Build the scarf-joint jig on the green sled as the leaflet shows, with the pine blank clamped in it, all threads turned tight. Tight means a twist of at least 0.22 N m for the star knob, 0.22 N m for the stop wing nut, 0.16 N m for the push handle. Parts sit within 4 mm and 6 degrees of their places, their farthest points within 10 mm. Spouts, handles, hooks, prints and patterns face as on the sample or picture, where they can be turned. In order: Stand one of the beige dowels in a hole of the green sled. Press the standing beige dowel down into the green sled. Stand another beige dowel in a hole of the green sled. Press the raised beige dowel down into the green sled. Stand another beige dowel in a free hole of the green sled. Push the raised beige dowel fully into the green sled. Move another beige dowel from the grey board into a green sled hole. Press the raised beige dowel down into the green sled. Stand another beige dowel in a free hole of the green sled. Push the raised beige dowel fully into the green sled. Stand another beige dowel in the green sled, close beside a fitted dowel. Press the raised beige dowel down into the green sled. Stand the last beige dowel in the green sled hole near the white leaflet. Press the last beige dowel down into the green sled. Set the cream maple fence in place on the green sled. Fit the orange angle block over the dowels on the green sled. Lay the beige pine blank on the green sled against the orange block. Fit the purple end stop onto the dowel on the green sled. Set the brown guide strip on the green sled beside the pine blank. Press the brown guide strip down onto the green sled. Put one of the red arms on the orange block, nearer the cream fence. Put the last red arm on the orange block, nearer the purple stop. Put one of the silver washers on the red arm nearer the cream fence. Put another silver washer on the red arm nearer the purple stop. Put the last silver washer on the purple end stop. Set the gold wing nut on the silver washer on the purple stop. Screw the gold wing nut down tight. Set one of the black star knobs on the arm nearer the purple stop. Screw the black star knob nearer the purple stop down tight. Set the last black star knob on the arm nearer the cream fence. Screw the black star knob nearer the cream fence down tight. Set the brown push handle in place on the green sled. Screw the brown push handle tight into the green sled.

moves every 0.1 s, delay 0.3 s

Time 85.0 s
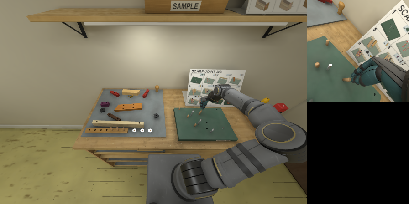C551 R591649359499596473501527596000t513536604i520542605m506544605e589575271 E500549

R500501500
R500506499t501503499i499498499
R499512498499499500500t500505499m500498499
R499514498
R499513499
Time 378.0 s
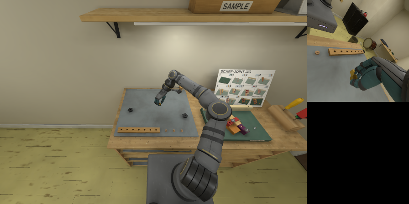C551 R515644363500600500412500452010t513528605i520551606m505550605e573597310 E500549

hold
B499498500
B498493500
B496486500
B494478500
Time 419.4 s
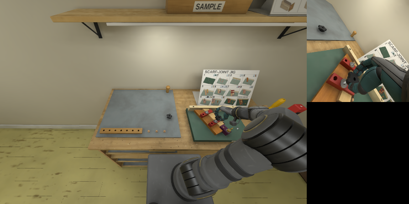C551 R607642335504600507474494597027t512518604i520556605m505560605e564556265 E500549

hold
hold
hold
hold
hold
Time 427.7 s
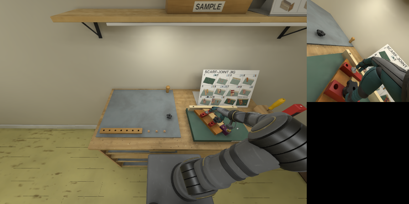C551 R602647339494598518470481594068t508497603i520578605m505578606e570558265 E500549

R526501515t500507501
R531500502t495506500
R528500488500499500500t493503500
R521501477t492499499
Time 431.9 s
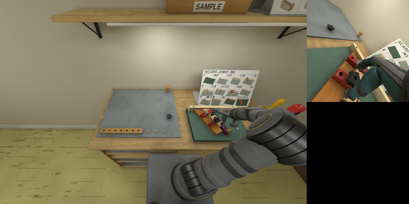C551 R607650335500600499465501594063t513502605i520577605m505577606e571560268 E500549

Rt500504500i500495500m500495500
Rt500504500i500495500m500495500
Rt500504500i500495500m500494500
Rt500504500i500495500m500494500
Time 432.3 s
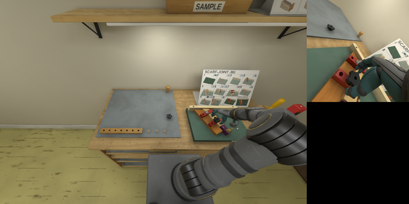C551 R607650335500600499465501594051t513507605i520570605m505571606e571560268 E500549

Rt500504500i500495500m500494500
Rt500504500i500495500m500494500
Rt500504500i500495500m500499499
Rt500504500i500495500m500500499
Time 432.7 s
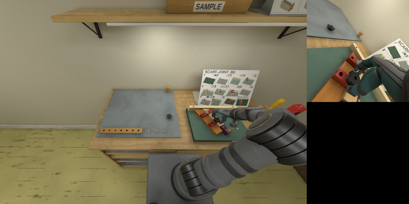C551 R607650335500600499465501594040t513512605i520565605m505564606e571560268 E500549

Rt500505500i500495500
Rt500504499i499498499m500495499
Rt501514497i499493498m500489497
Rt501520494i498491497m500487496
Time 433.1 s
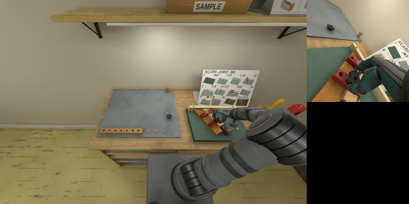C551 R607650335500600499465501594033t513515605i520560605m505563605e571560268 E500549

Rt501519495
R500499500500504500500t501519495i498490498m500487496
R500499500500511500500
R500499500500518500500i499491498
R501499500500522500500t501519495
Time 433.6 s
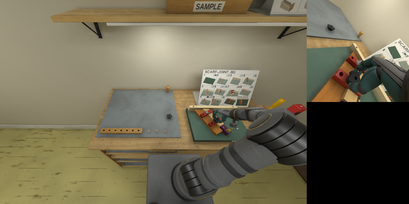C551 R607650335500600499465501594028t513519604i520557605m505561605e571560268 E500549

R501499500500524500500
R501499500500524500500
R501499500500525500500
R501499500500525500500
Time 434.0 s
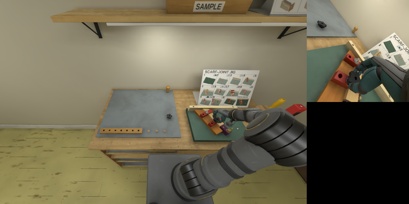C551 R607650335500600499482501598027t512519604i521556605m505561605e568558267 E500549

R501499500500525500500t503519495
R501499500500525499500
R501499500500525499500t503521494m499487496
R501500500500525500500t503523493i497490497m499485495
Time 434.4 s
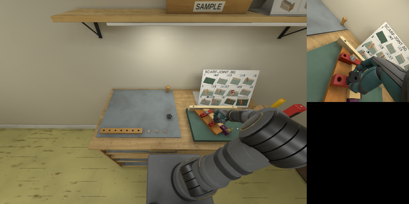C551 R607650335500600499509501600027t512519604i521556605m505561605e563556266 E500549

R501500500500524500500t503520494i497491497m500487496
R501500500500524500500t504523493i497490497m500486496
R501500500500525500500t504526491i498488496m500485495
R501500500500525500500t504527490m500484494
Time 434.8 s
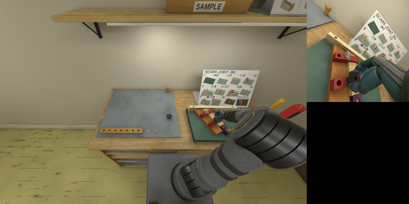C551 R607650335500600500535500594026t512519604i521556605m504560605e559554266 E500549

R501500500500525500500i497487496
R501500500500525500500
R501500500500525500500
R502500500500526500500e484501513
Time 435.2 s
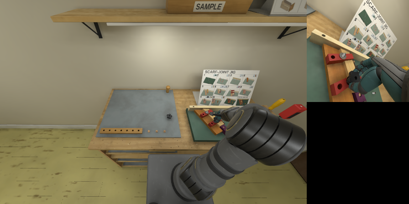C551 R608650335500600499559501581024t511520604i522556605m504558605e554554267 E500549

R502499500500526500500
R502499500500526499500
R503499500500526499500t508525491i496486495
R503499500500526499500
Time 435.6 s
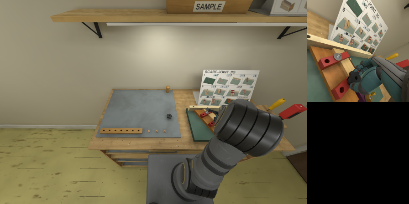C551 R607650335499600499578501563024t510521604i521556605m504559605e549553271 E500549

R503499499500524499500
R502499499500519500500t509526490
R502499499500514500500
R502499499500511500500
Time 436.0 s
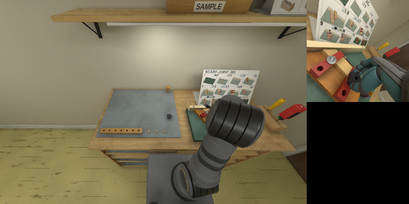C551 R608650335500600500592500540024t509521604i521555605m504559605e545554275 E500549

R502499499500510500500t511526490
R502499499500510500500
R502499499500510500500
R502499498500510500500
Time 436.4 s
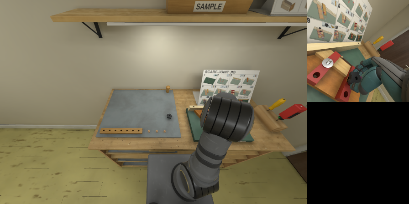C551 R607650335500600500596500526024t509521604i521555605m504558605e543555277 E500549

R502499498500510500500t512526490i496486495
R502499498500510501500
R501500500500498500500
Rt513526490m501487495
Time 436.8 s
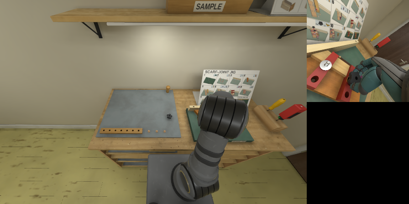C551 R607650335501600500598499518023t509521604i521555605m504558605e542556279 E500549

hold
hold
hold
R500500501500503501500
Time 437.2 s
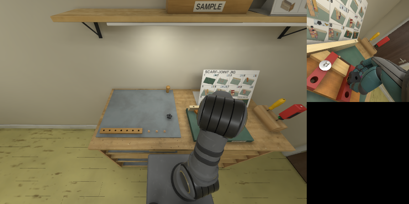C551 R607650335501600500598499518023t510521604i522556605m504557605e542556280 E500549

R500500500500507501500t512527490i496485495
R500500500500511500500
R500500500500514500500
R500500500500514500500
hold
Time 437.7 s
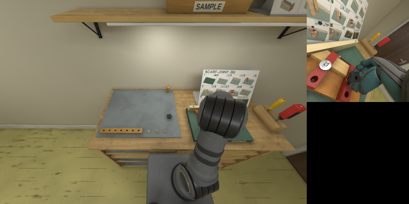C551 R607650335501600500599499517023t511521604i522556605m504557605e542556280 E500549

Rt514526490i495484494
hold
hold
hold
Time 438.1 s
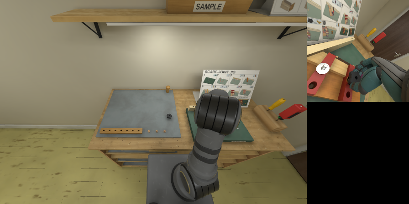C551 R607650335501600499600499505023t510521604i522556605m505558605e541557282 E500549

Rt515527490
hold
R501500499
Rt516527489i495483493
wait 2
Rt510517495i497490497m500492497
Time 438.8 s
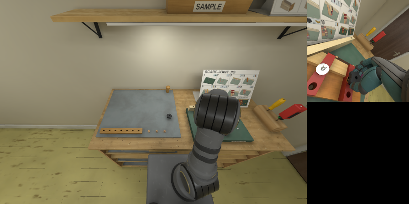C551 R607650335501600500600499504023t510521604i522556605m505558605e541557282 E500549

Rt501503500i499498500m500499500
Rt500499500i500501500m500501500
Rt500498500i499501500m500502500
Rt501498500i499502500m500502500
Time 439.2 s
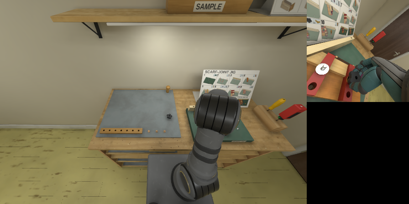C551 R607650335500600500600500504024t511521604i523556605m504558605e541557282 E500549

Rt501498500i499502500m500503500
Rt502493500i499508500m501508500
Rt503486500i498515500m501515500
Ri498518499m501515499
Rt502493500i496512499m501507499
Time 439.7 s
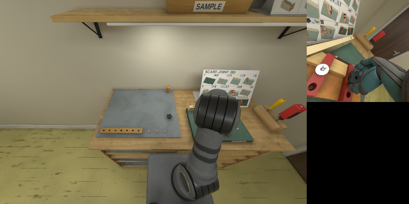C551 R607650335500600500600500503029t509518604i523558605m504560605e541557282 E500549

Ri498503500m500501500
Ri499498500m500498500
R500499501i500497501
Rm500499500
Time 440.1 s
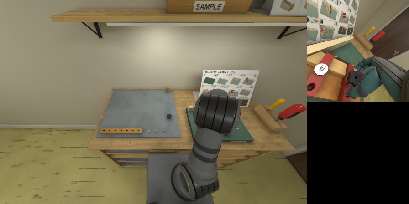C551 R607650335500600499600500502057t512506604i521575605m505575605e541557283 E500549

R500495501
R500487501i500499500
R494478504
R479473512
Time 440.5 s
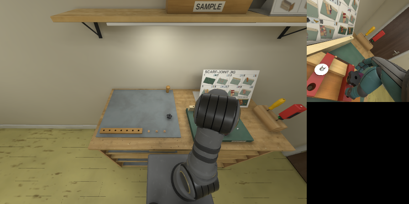C551 R607650335501600499600500502055t513506604i520574605m505573605e541557283 E500549

R461475522
R447482530
R440490534
R436496534
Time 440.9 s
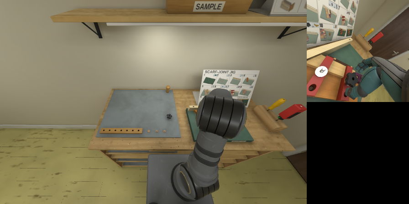C551 R606645336500600500600500502055t513506604i520573605m505573605e541556279 E500549

R434499531500501501500
R431500526
R430500521
R428499515
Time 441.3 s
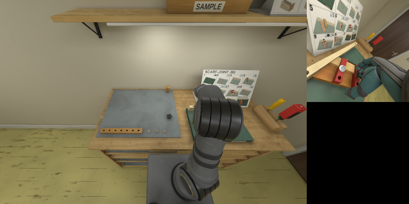C551 R588640346501600500600499502055t513506604i520572605m505573605e537555278 E500549

R428500510
R428502505
R430509502
R436522501
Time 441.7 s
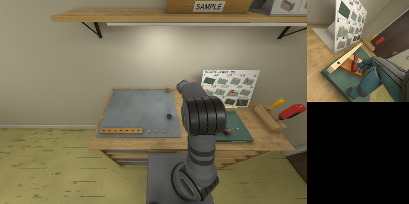C551 R566640353500600500600500501055t513506604i520572605m505573605e531557281 E500549

R446536500500501501500
R463548501
R478551500
R491542500
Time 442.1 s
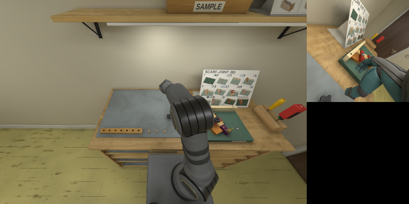C551 R544642354500600500600500501055t513506604i520572605m505573605e525559282 E500549

R498529500
R500516500
hold
hold
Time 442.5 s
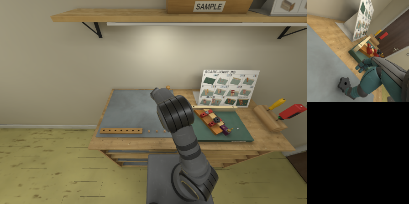C551 R534657354500600500600500500055t513506604i520572605m505573605e517565288 E500549

hold
hold
hold
hold
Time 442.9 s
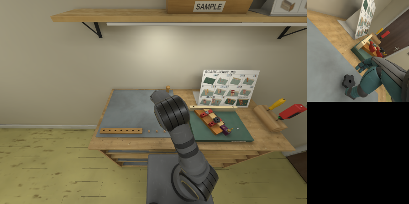C551 R534661354499600500600501500055t513506604i520572605m505573605e516567289 E500549

hold
R502499501
hold
hold
R501500500
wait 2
R501508499500500499500t500506500i500496500m500496500
R501516498500501499500i500495500m500495500
R501520498i500495500m500495500
R500517499t500504500i500499500m500499500
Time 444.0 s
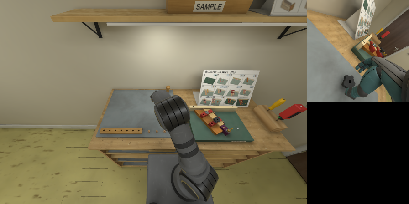C551 R534661355499600500600501500054t513506604i520572605m505573605e516567289 E500549

R501511499t500508500i500497500m500497500
R501506500t500500501i500499500m500499500
R501503500t500498500
hold
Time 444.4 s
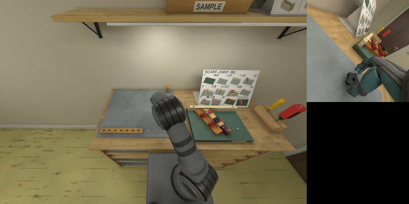C551 R534667354500600500600500500044t513512604i520568605m505568605e514569291 E500549

Rt500498500
hold
hold
Rt500505500i500495500m500495500
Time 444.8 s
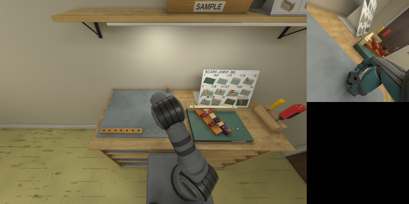C551 R534668354500600500600500500043t513512604i520567605m505567605e514570292 E500549

hold
Rt500505500i500495500
Rt500505500i500495500m500495500
Rt500504500i500495500m500496500
Rt500499500i500495500m500495500
Rt500503499i500499499m500500499
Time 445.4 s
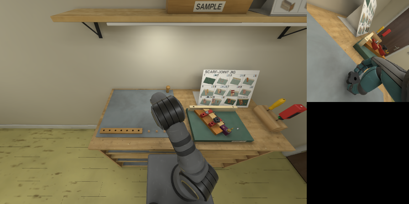C551 R534668354500600500600500500035t513515605i520562605m505563605e514570292 E500549

Rt500508498i500498499m500499499
Rt501514497i499497499m500498499
Rt501512498m500496499
R501495500i499494499m500495499
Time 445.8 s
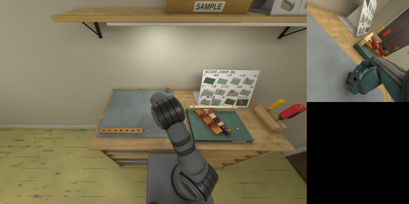C551 R534668354500600500600500500032t513515605i520559606m505560605e514570292 E500549

R501487500t501509499
R501472500
R501455500
R505442500
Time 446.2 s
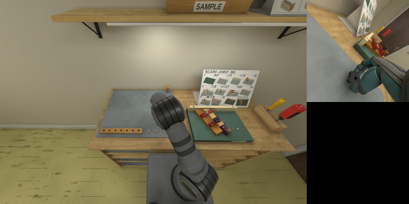C551 R534668354500600500600500500029t513519604i520560605m505561605e514570292 E500549

R511436500500499500500
R524440500500497500500
R538450500500492500500
R553464499499488500500
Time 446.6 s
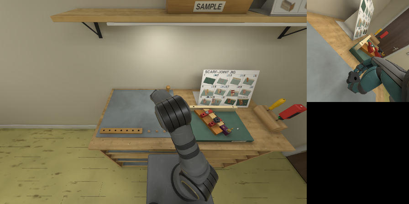C551 R534656354500600500600500500029t513518604i520559605m505560605e517565287 E500549

R563479499499484500500
R568490499500483500500
R570497499500482500500
R570499499500482500500
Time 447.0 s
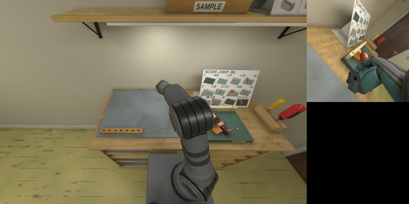C551 R544639354500600500600500506029t513518604i520559605m505560605e526558279 E500549

R570500499500482500500
R570500499500482500500
R571501499500482500500
R568504500500484499500
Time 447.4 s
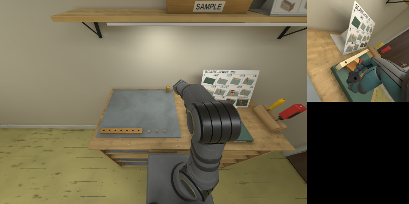C551 R565637354500600500597500525029t513518605i520559605m505560605e535554275 E500549

R563509500501488499500
R549513500501493499500
R532516500
R516514500
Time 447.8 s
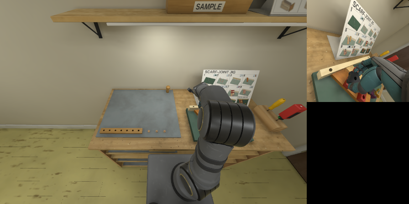C551 R587637353499600499590501543029t513518605i520559605m505560605e540554274 E500549

R506509500500499500500
hold
hold
hold
